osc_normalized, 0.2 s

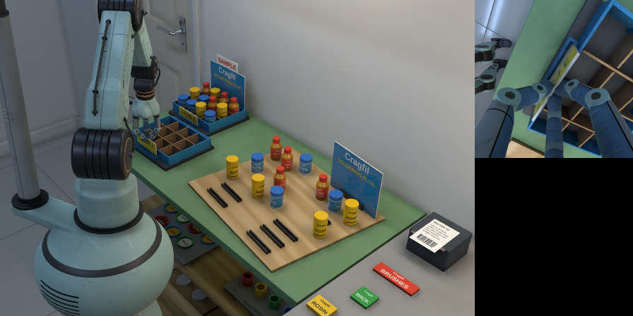R 459 244 76, -3 5 -100, 94 -35 -5, 0, tips 0 -9 147, 7 4 146, -6 4 146. Base. Camera -823 -794 1064, 73 40 -55, 48 -88 0

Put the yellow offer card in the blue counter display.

[0.000, 0.001, -0.037, 0.000, 0.000, 0.000, 1.00, 0.000, 0.000, 0.000, 0.000, 0.000, 0.000, 0.000, 0.000, 0.000, 0.000, 0.000, 0.000]
